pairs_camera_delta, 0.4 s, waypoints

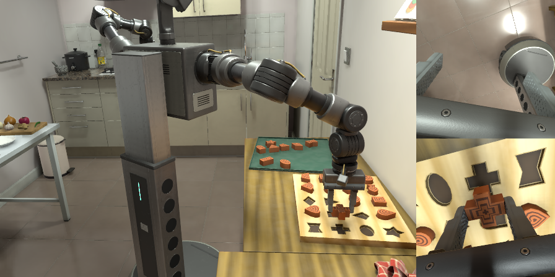R 402 210 1056, 5 94 33, -98 -1 18, 49. L -335 -343 2020, 5 94 33, 76 18 -62, 110. Base. Camera 1433, -5 -94 -34

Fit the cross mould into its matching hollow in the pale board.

R: position x=-4 y=+17 z=-17 grip=-10 | L: position x=+0 y=-1 z=+0 | base forward=+0 left=+0 turn_left=+0.0
